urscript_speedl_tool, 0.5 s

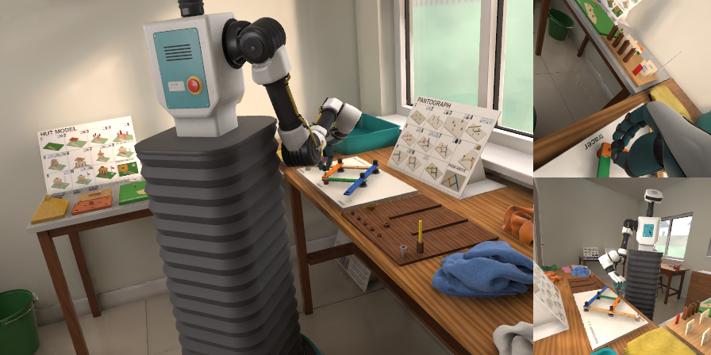R 149 548 1581, -2 100 4, -70 -4 71, 9, tips 15 35 124, 24 59 125, 6 59 125, -10 43 56, -22 42 51. Base. Camera 634, -4 34 94, 99 12 0

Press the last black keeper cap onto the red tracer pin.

speedl(in_tool([-0.001, 0.000, 0.021, 0.00, 0.00, 0.00]), a=5)
rq_move(255)
set_thumb([0.000, 0.000, 0.000])
set_index([0.000, 0.000, 0.000])
set_middle([0.000, 0.000, 0.000])
set_ring([0.000, 0.000, 0.000])
set_little([0.000, 0.000, 0.000])
set_base([0.000, 0.000, 0.000])
